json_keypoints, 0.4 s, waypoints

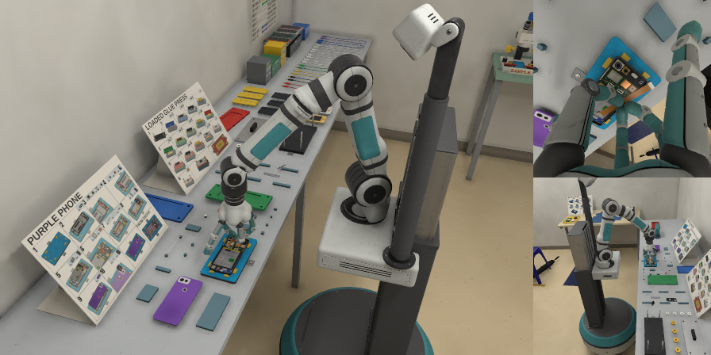R 427 173 55, 0 -1 -100, -96 28 0, 6, tips 0 -10 132, 104 -33 137, 7 9 132, -7 9 132, -104 -33 137. Base. Camera 33 1184 1033, 23 -79 -57, -96 -29 1
{"arm": {"points": [427.3, 174.5, 175.3, 439.5, 169.6, 55.3, 414.5, 176.9, 55.3], "thumb": [0.0, -9.8, 132.1], "index": [103.7, -33.4, 137.2], "middle": [7.2, 9.2, 132.3], "ring": [-7.0, 9.2, 132.3], "little": [-103.8, -33.3, 136.6]}, "base": [0.0, 0.0, 0.000]}

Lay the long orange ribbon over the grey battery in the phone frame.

{"arm": {"points": [426.5, 227.4, 152.7, 437.7, 226.9, 32.6, 413.9, 227.9, 32.7], "thumb": [0.0, -8.5, 131.3], "index": [107.3, -34.5, 133.9], "middle": [6.5, 8.8, 131.6], "ring": [-6.3, 8.6, 131.1], "little": [-103.5, -33.1, 136.9]}, "base": [-0.1, 0.0, 0.000]}
